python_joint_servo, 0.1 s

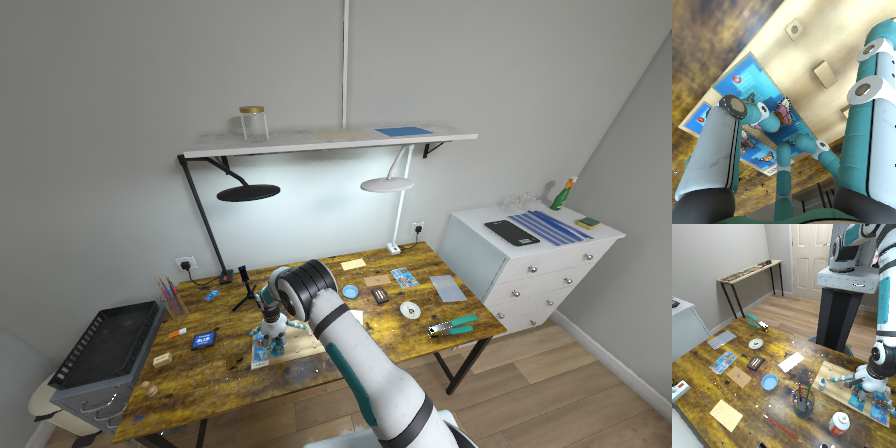R joints -31 62 80 3 41 -150, 567 316 26, -7 0 -100, -100 3 7, 26, tips 0 -21 133, 111 -36 131, 13 17 133, -13 17 133, -111 -36 130. Torso joints 727. Base. Camera 31 173 943, 82 -15 -56, -18 -98 0
arm.servo_j([-0.540, 1.086, 1.395, 0.058, 0.717, -2.614])
arm.gripper.move(0.026)
arm.move_thumb(0.000, -0.021, 0.133)
arm.move_index(0.111, -0.036, 0.131)
arm.move_middle(0.013, 0.017, 0.133)
arm.move_ring(-0.013, 0.017, 0.133)
arm.move_little(-0.111, -0.036, 0.130)
torso.move(0.727)
base.move(0.000, 0.000, 0.000)

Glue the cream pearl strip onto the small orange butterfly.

arm.servo_j([-0.542, 1.053, 1.420, 0.058, 0.725, -2.611])
arm.gripper.move(0.027)
arm.move_thumb(0.000, -0.022, 0.133)
arm.move_index(0.113, -0.036, 0.129)
arm.move_little(-0.113, -0.037, 0.129)
